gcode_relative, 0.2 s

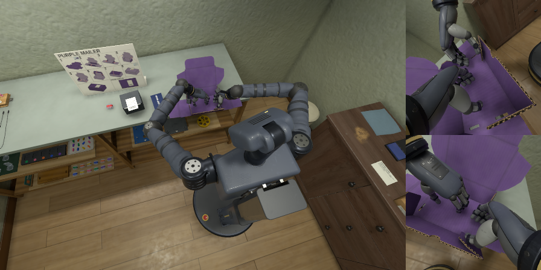R 531 -36 839, -14 35 -93, 98 -6 -17, 39, tips 16 21 124, 21 75 125, 4 75 125, -12 75 122, -28 78 109. L 574 59 817, 0 0 -100, 3 100 0, 56, tips 15 -14 124, 21 -87 125, 4 -83 125, -13 -86 122, -27 -88 109. Base. Camera -113 254 1810, 42 -14 -90, -27 -96 2

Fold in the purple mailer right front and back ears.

T1 G91 G1 X-3.0 Y0.7 Z-0.4 A0.0 B0.0 C0.0 S42.0
T1 M100 (thumb) 0.2 -1.6 0.9
T2 G91 G1 X0.0 Y0.0 Z0.0 A0.0 B0.0 C0.0 S60.6
